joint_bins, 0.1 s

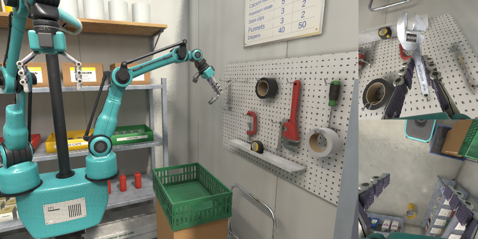R joints -29 24 47 0 90 29, 454 62 1520, 0 0 -100, 0 100 0, 116. L joints 90 21 70 1 52 -1, 30 871 1470, 1 61 -79, -100 0 -1, 22. Torso joints 285. Camera 1183 160 1557, -91 36 -19, 37 93 -1

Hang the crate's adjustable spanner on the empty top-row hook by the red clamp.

128 128 128 128 128 128 255 128 134 121 128 128 128 0 128
